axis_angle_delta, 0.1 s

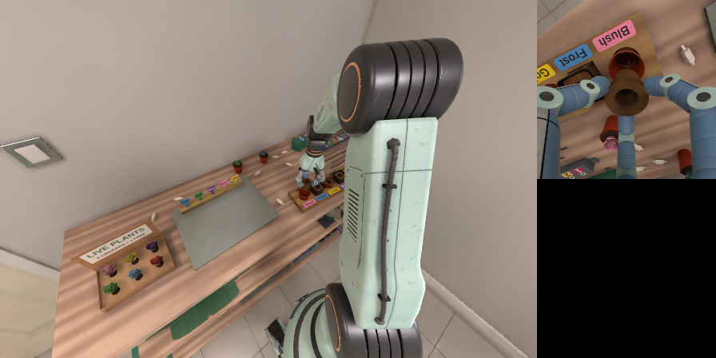R 378 -252 985, 0 0 -100, 86 51 0, 37, tips 0 -27 147, 23 14 146, -22 13 146. Base. Head -33 46. Camera 39 166 1535, 58 -38 -72, -55 -84 0

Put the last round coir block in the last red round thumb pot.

position: 0.0 0.0 -0.9; gripper: 2.2; thumb: 0.0 0.4 -0.1; index: -0.6 -0.3 -0.2; middle: 0.6 -0.4 -0.2
base: 0.0 0.0 0.0
